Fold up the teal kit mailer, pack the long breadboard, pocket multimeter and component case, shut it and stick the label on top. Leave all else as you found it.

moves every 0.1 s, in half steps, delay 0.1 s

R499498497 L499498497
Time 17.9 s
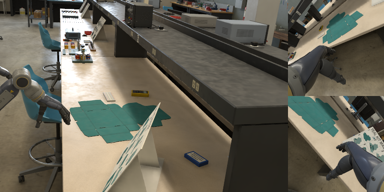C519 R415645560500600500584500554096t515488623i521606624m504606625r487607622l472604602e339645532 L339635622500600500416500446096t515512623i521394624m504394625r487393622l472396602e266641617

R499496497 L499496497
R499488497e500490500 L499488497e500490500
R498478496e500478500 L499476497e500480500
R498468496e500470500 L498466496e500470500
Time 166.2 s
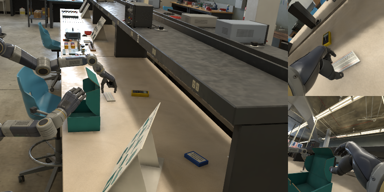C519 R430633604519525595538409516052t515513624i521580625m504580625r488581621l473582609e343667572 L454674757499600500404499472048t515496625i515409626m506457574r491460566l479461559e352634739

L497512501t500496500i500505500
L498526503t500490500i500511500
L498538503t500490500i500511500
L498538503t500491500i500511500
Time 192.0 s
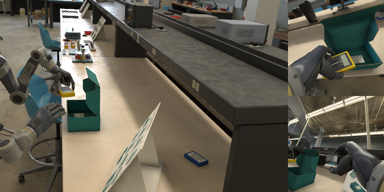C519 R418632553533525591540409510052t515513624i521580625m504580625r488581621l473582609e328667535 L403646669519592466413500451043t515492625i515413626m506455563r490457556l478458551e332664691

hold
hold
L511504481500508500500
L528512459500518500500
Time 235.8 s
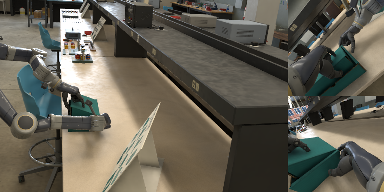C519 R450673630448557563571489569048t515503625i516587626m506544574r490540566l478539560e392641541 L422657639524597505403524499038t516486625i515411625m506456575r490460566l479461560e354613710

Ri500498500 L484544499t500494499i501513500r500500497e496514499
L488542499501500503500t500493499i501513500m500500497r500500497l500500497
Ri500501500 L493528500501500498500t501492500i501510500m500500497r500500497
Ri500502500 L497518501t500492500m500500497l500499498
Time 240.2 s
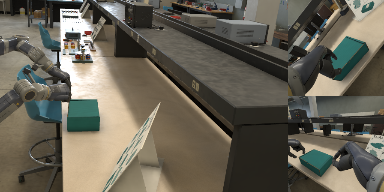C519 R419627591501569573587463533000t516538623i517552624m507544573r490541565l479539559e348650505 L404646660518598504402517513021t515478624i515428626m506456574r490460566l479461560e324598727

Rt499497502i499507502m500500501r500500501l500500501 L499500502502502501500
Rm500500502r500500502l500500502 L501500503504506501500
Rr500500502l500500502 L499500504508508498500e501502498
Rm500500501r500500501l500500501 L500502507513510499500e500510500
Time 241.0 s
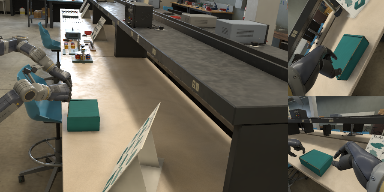C519 R419627591501569573587463533000t515536625i516558626m507544574r490540566l478539560e348650505 L405646664519597517405514529022t515479624i515428626m506456574r490460566l479461560e324599727

L504502519528524498500e494512501
L504502522533526498500e497512501
L506504523536530498500e499512497
L510504524537532499500e497514501
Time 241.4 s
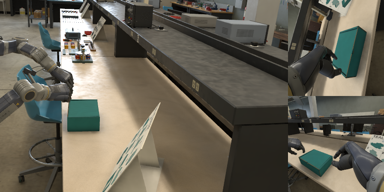C519 R419627591501569573587463533000t515536625i516558626m507544574r490540566l478539560e348650505 L407647669526590534413506549022t515479624i515428626m506456574r490460566l479461560e323601727

L511502527540534498500e499514497
L511500527542536499500e499516497
L510500528543538501500e497516498
L511500530546538500500e497516498
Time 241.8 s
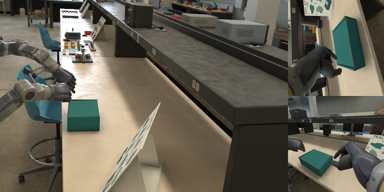C519 R419627591501569573587463533000t515536625i516558626m507544574r490540566l478539560e348650505 L410647675537577552429488570022t515479624i515428626m506456574r490460566l479461560e323604726

L512498528546540500500e497516498
L513498526546540500500e498518496
L513498526546540500500e495518497
L515498525547542503500e497516498
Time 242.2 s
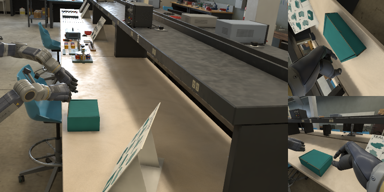C519 R419627591501569573587463533000t515536625i516558626m507544574r490540566l478539560e348650505 L414646682554557562452461579022t515479624i515428626m506456574r490460566l479461560e322608726

L515498525547542503500e499516494
L514498522547540503500e498516496
L514498519545540505500e498516496
L513498516544540503500e498516496
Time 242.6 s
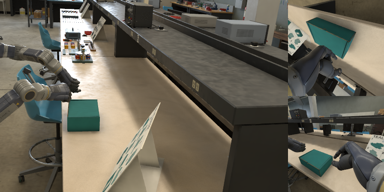C519 R419627591501569573587463533000t515536625i516558626m507544574r490540566l478539560e348650505 L418645687572537558477433571022t515479624i515428626m506456574r490460566l479461560e320612725

L511498515541538504500e499516494
L511500512541536504500e498514496
L511500512540536506500e498512496
L510500510537534506500e501514496
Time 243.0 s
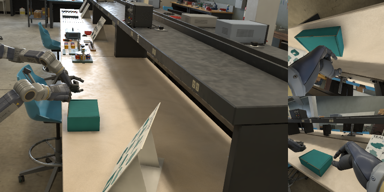C519 R419627591501569573587463533000t515536625i516558626m507544574r490540566l478539560e348650505 L422645690586524545498413550022t515479624i515428626m506456574r490460566l479461560e320615724

L509500508534532504500e498514496
L508502506531530504500e498512496
L507502505527526504500e498512496
L505502503524524504500e499508497
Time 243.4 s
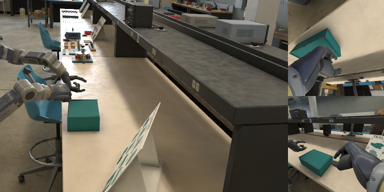C519 R419627591501569573587463533000t515536625i516558626m507544574r490540566l478539560e348650505 L424645691594518529511404526022t515479624i515428626m506456574r490460566l479461560e319618723

L502502504522520503500e499506497
L503502502519518504500e498508499
L502502501515514503500
L500500500512510501500e497504501
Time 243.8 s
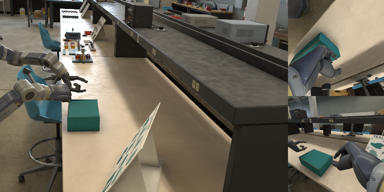C519 R419627591501569573587463533000t515536625i516558626m507544574r490540566l478539560e348650505 L426646691597517517516402508022t515479624i515428626m506456574r490460566l479461560e318620723

L500500500507508500500
L500500500504504501500
hold
hold
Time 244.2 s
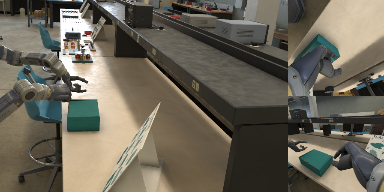C519 R419627591501569573587463533000t515536625i516558626m507544574r490540566l478539560e348650505 L426646691598517513517401502022t515479624i515428626m506456574r490460566l479461560e318620723

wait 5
B501500499
B506501494
R498498499 B512501487
B519502480
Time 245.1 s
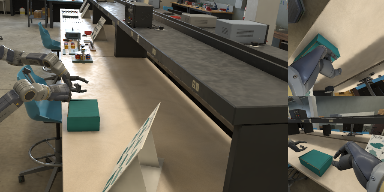C519 R419627591502569573587463533000t515536625i516558626m507544574r490540566l478539560e348650505 L427646691598517512517401502022t515479624i515428626m506456574r490460566l479461560e320619723

L506502499 B526503473
B533503467
B539503461
B544503456
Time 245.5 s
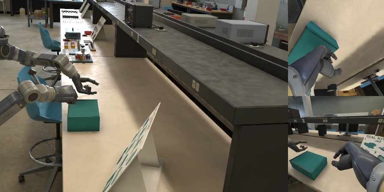C519 R429627585508569572589463526000t515536625i516558626m507544574r490540566l478539560e351650506 L445646684598517505517401501022t515479624i515428626m506456574r490460566l479461560e341619725

B548504451
R498500499 B551504446
B554504443
B557503441
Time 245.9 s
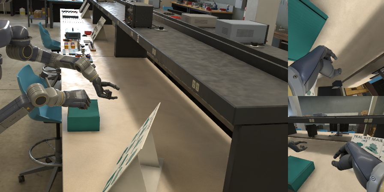C519 R446627573518569570592463512000t515536625i516558626m507544574r490540566l478539560e357650506 L476646669598517490517401499022t515479624i515428626m506456574r490460566l479461560e379619724

B559503440
B560504439
B560504439
B558504439
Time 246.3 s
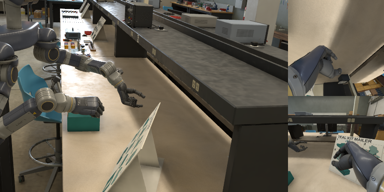C519 R464627554531569566593463495000t515536625i516558626m507544574r490540566l478539560e364650504 L511646642595517472517401495022t515479624i515428626m506456574r490460566l479461560e426619715

B556504441
B554504444
B551503448
B547503452
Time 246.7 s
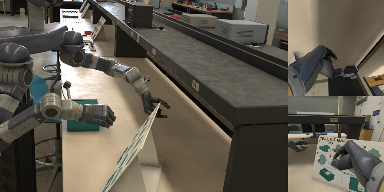C519 R477627533542569559590463478000t515536625i516558626m507544574r490540566l478539560e370650502 L540646611588517456515401493022t515479624i515428626m506456574r490460566l479461560e469619698

B542503457
B537503462
B531503468
B524503475
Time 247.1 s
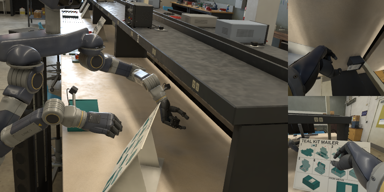C519 R485627515550569553587463466000t515536625i516558626m507544574r490540566l478539560e374650500 L558646584581517444514401490022t515479624i515428626m506456574r490460566l479461560e499619680

B518502482
B511501488
L496498502500502500500
hold
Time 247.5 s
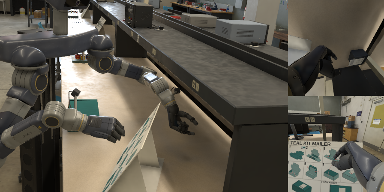C519 R488627508553569550585463461000t515536625i516558626m507544574r490540566l478539560e376650498 L564646572578517439514401490022t515479624i515428626m506456574r490460566l479461560e511619671

hold
hold
hold
hold
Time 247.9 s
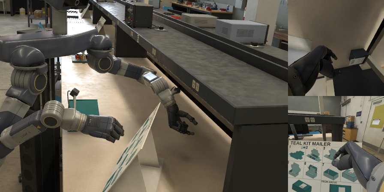C519 R487627508553569550584463461000t515536625i516558626m507544574r490540566l478539560e376650498 L564646572577517439514401490022t515479624i515428626m506456574r490460566l479461560e511619671

hold
hold
hold
hold
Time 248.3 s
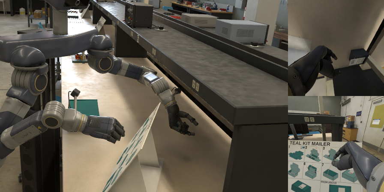C519 R487627507553569550584463461000t515536625i516558626m507544574r490540566l478539560e376650498 L564646572577517439514402489022t515479624i515428626m506456574r490460566l479461560e511619671

hold
hold
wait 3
L527512482491502496500
L555526463482504490500
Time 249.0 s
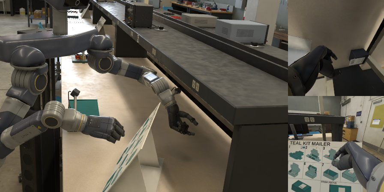C519 R487627508553569550584463461000t515536625i516558626m507544574r490540566l478539560e376650498 L565646571577516438513401490022t515479624i515428626m506456574r490460566l479461560e511619671

L569534453476506489500
L572532448476504489500
L565524438489498495500
L554514425505490503500
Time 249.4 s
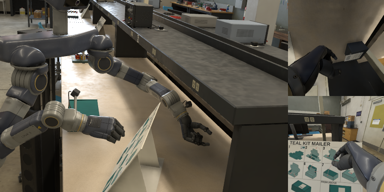C519 R487627508553569550584463461000t515536625i516558626m507544574r490540566l478539560e376650498 L580653561576501435506400505022t515479624i515428626m506456574r490460566l479461560e512627665

L546504420516484509500
L538502424521480512500
L524510441518482510500
L510522461513488506500
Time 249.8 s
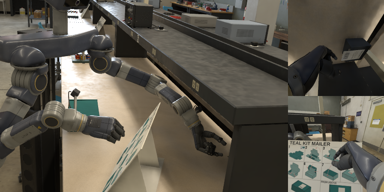C519 R487627507553569550584463461000t515536625i516558626m507544574r490540566l478539560e376650498 L591655544583513445512401495022t515479624i515428626m506456574r490460566l479461560e523621642

L498544482
L489560495502498501500
L489544502
hold
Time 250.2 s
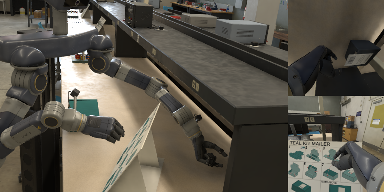C519 R487627507553569550584463461000t515536625i516558626m507544574r490540566l478539560e376650498 L590666541585517450515402491022t515479624i515428626m506456574r490460566l479461560e523623632

hold
L497498501
L500498500t501495500i500505500
L509498504t501494500i500506500
L523498509i500506500
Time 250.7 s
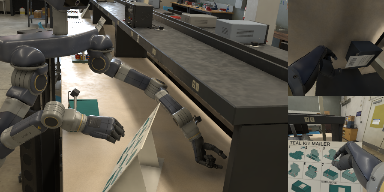C519 R487627507553569550584463461000t515536625i516558626m507544574r490540566l478539560e376650498 L591667541585517450515402491018t515476624i515430626m506456574r490460566l479461560e523624632

L537498513t500495500i500506500
L543498515t500496500i500506500
L539498514500498500500t499496500i500506500
L529498510t500496500i501506500
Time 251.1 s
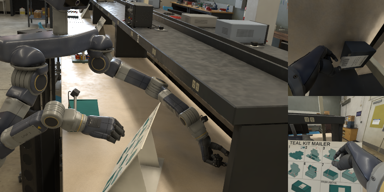C519 R487627507553569550584463461000t515536625i516558626m507544574r490540566l478539560e376650498 L599667543585517450515402491009t515470624i515438626m506456574r490460566l479461560e523622631

L515498506t500496500i501506500
Lt500496500i501506500
Lt500496500i501506500
Lt500496500i501506499
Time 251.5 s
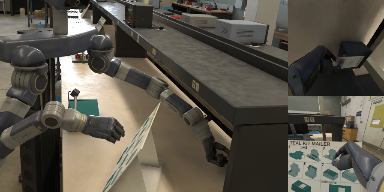C519 R487627507553569550584463461000t515536625i516558626m507544574r490540566l478539560e376650498 L602667544585517450515402491000t515466624i516444626m506456574r490460566l479461560e524621630

Lt500495500i500504499
Lt500495500
Lt500498500
L499498502t501486494i502515494m500500499r500500498l500500499
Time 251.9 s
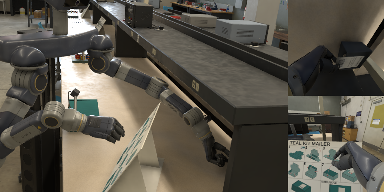C519 R487627507553569550584463461000t515536625i516558626m507544574r490540566l478539560e376650498 L602667544585517450515402491000t515462625i517448626m506456574r490460566l479461560e524621630

Lt503472486i506529484m500500497r500500497l501500497
Lt506462477i509538474
L496496502m500500497r500500497l501499497
L493490503i508537475m500500497r500500497l501500497
